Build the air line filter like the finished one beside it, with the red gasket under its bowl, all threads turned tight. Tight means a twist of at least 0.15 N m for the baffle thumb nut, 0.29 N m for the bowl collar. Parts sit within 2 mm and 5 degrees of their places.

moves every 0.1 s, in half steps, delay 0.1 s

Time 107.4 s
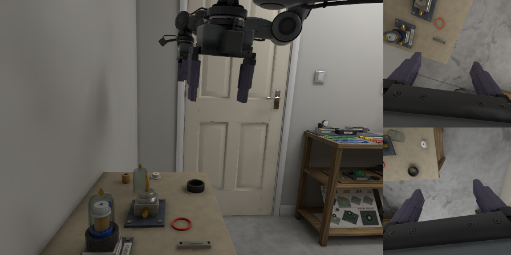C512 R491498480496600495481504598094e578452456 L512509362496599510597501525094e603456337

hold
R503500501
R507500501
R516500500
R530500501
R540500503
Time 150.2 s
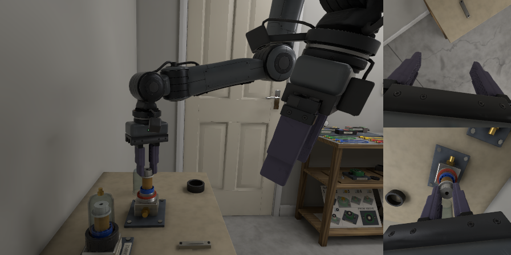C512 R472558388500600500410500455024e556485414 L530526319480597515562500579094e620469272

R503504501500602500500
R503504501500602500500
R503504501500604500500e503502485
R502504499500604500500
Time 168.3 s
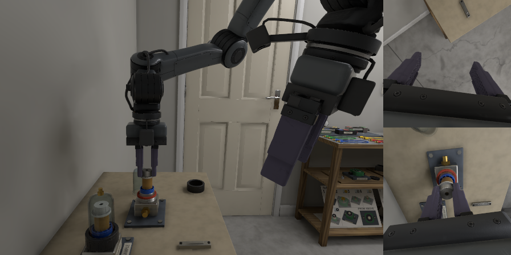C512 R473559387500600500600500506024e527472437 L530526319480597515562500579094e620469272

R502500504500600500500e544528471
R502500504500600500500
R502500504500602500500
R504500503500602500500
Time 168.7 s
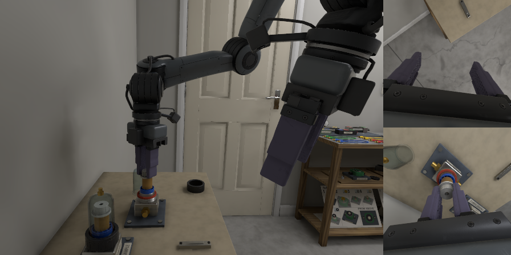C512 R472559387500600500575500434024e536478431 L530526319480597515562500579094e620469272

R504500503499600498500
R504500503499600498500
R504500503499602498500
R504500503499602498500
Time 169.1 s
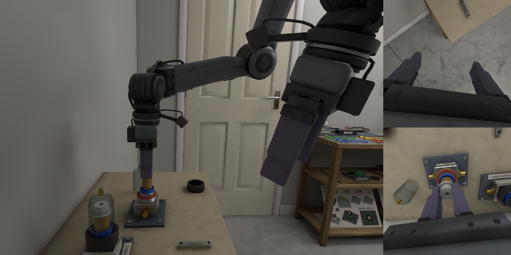C512 R472559387499600500506500400024e546482423 L530526319480597515562500579094e620469272

R505500502499600498500
R504500500499600498500
R504500500499602498500
R504500500499602498500
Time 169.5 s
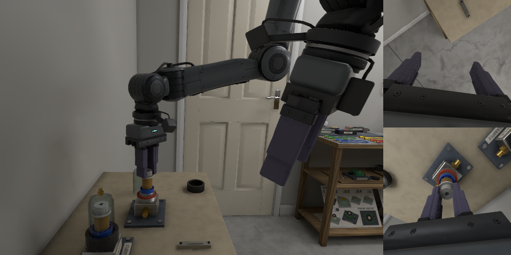C512 R472559387500600500434499425024e554484417 L530526319480597515562500579094e620469272

R504500500500600500500
R502500499500600500500
R502500499499602498500
R502500499499602498500
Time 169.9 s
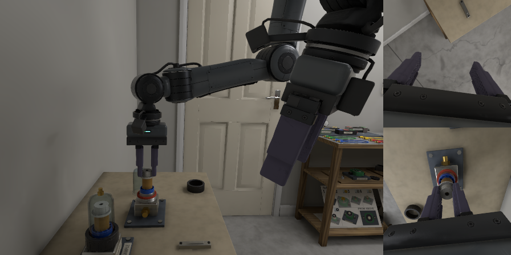C512 R473559388500600500400500504024e558485411 L530526319480597515562500579094e620469272

R502500499500602500500e504500486
R502500499500598500500
R502500499500590500500
R500500500500580500500
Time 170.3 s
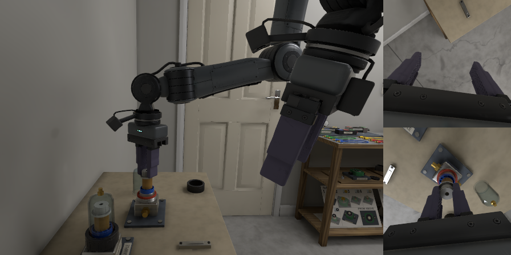C512 R473559387500600500429500571024e559485408 L530526319480597515562500579094e620469272

R500500500500566500500
R499500498500554500500
R497500499500540500500
R497500499500528500500
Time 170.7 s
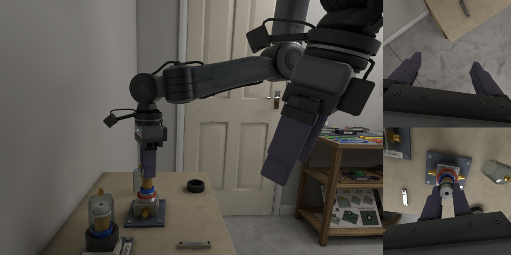C512 R473559387500600500465500594024e558484404 L530526319480597515562500579094e620469272

R498500501500514500500
hold
R498500501500502500500
hold
R498500501500504500500
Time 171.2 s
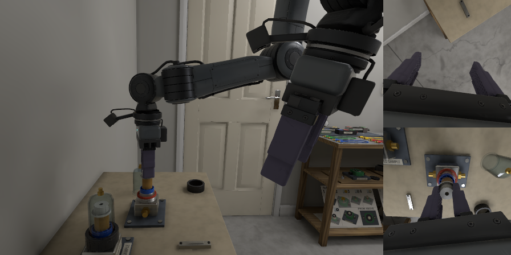C512 R473559387500600500471500596023e558484403 L530526319480597515562500579094e620469272

R498500501500514500500
R498500501500524500500
R498500501500518500500
hold
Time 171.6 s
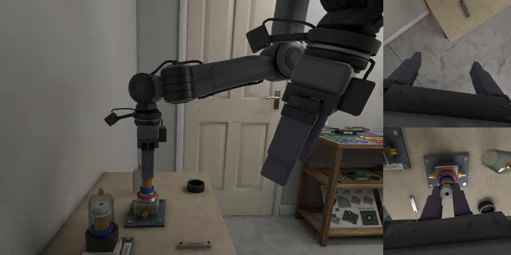C512 R473559387500600500481500598024e557484403 L530526319480597515562500579094e620469272

hold
R498500501500502500515
hold
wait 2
R502500499
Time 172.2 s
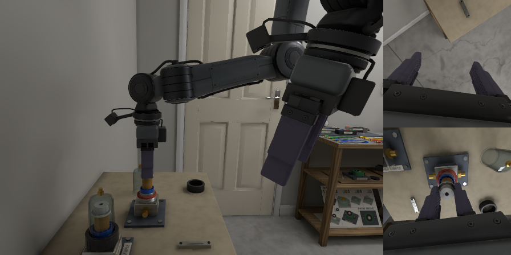C512 R473559388500600500482500598038e557484402 L530526319480597515562500579094e620469272

hold
hold
hold
R500496500500500500514
R500490500500496500500
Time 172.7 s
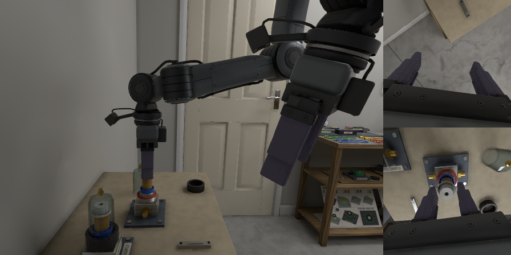C512 R473559387500600500483500598038e557484402 L530526319480597515562500579094e620469272

R497480504501478502500
R498472508499456503500
R498476513499430503500
R494484515500408500500
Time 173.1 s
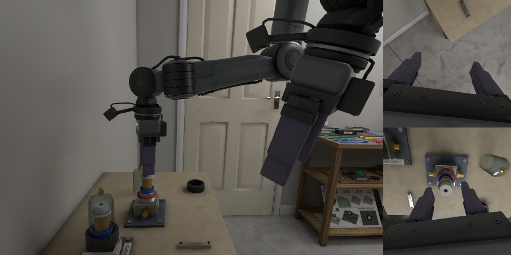C512 R473555388499600500466500594052e559485405 L530526319480597515562500579094e620469272

R494490517502400499500
R494494517502398499500
R496500518502398499500
R495500516500398500517
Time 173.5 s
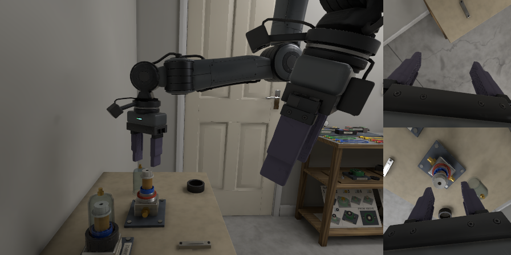C512 R471553392500600500407499536052e559485411 L530526319480597515562500579094e620469272

R495500516500398500500
R495500516500398500500
R494500517500398500500
R494498517500398500500
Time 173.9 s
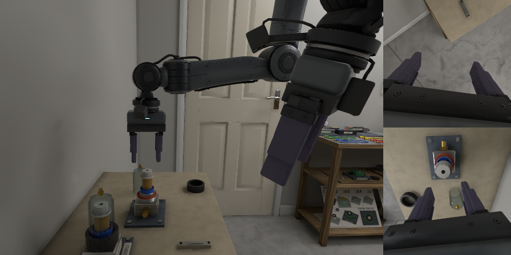C512 R470553396499600500409499458057e558485413 L530526319480597515562500579094e620469272

R495498516501396497500
R495500516501398497500
R494500517500398500500e473496517
R495500516500398500500e469494522
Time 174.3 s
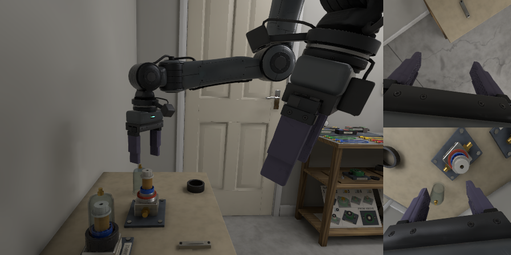C512 R469552400500600500466500406069e554484416 L530526319480597515562500579094e620469272

R495500519500398500500
R494504515499398498500
R495506516500398500500
R494508517500398500500
